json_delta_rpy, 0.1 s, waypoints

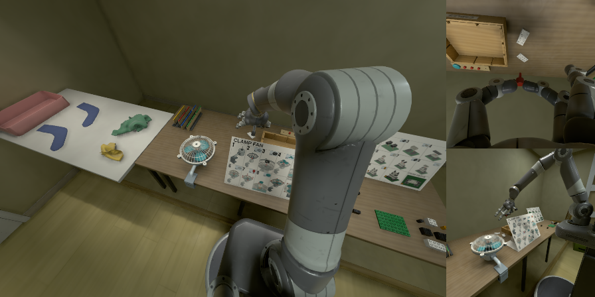R 658 210 259, 47 2 -88, -2 100 0, 8, tips 0 -18 157, 30 95 176, 0 14 160, -30 100 174. Base. Camera 11 180 851, 58 20 -79, 32 -95 0

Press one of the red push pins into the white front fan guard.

{"arm": {"position": {"x": -39.1, "y": 34.9, "z": 17.8}, "rotation": {"roll": -0.1, "pitch": 0.5, "yaw": 6.0}, "grip": 0.00, "thumb": {"thumb_x": 0.0, "thumb_y": 12.7, "thumb_z": -7.4}, "index": {"index_x": 0.0, "index_y": 0.5, "index_z": -0.3}, "middle": {"middle_x": 0.0, "middle_y": -20.8, "middle_z": -12.7}, "ring": {"ring_x": 0.0, "ring_y": -0.4, "ring_z": 0.2}}}
